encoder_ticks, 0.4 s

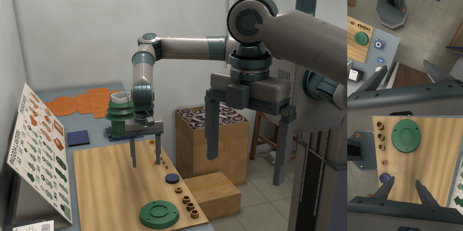R joints 92 32 -107 110 -94 74 -7, 552 -134 123, 0 0 -100, 100 -9 0, 75. L joints 126 72 -99 106 -72 111 -111, 478 478 438, 0 0 -100, -54 84 0, 128. Torso joints 761. Base. Camera 748 1001 770, -24 -90 -38, -96 26 -2
3094,2418,826,3300,974,2893,1971,75,3487,2868,917,3256,1230,3308,791,128,761,0,0,2048

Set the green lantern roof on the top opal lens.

3040,2243,830,3203,948,2879,2002,75,3487,2869,917,3257,1230,3307,791,128,761,0,0,2048
